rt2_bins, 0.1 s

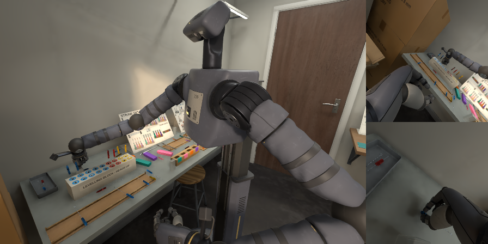R 634 -400 31, -10 -4 -99, 35 -94 0, 0, tips 15 37 124, 16 57 126, 6 44 72, -9 41 64, -21 40 57. L 281 162 151, -17 -96 -24, -99 16 5, 6, tips 15 -32 125, 15 -62 125, 7 -44 74, -10 -40 66, -21 -39 59. Base. Camera 383 577 603, -34 -88 -32, -94 35 1

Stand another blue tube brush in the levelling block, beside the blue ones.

0 128 128 132 128 128 128 255 128 128 128 128 128 128 128 128 128 128 128 128 128 128 128 128 128 128 128 128 128 237 128 128 128 128 128 128 128 128 128 128 128 128 128 128 128 128 128 128
